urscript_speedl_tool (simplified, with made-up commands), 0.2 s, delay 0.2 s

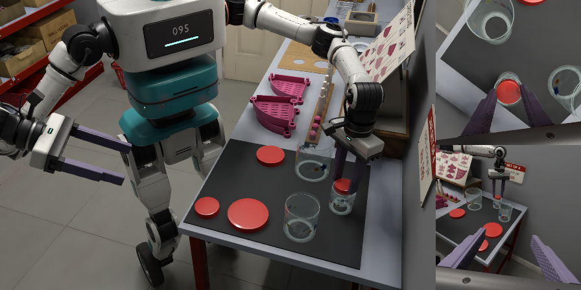R -226 532 624, 89 46 4, 4 -1 -100, 91. L 302 718 734, -2 100 -1, -46 0 89, 47. Base. Camera 814, -3 62 78, 100 4 0

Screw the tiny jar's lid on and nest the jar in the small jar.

right: speedl(in_tool([0.000, 0.000, 0.000, 0.00, 0.00, 0.00]), a=5)
right: rq_move(73)
left: speedl(in_tool([0.000, 0.000, 0.000, 0.00, 0.00, 0.00]), a=5)
left: rq_move(137)
set_base([0.000, 0.000, 0.00])
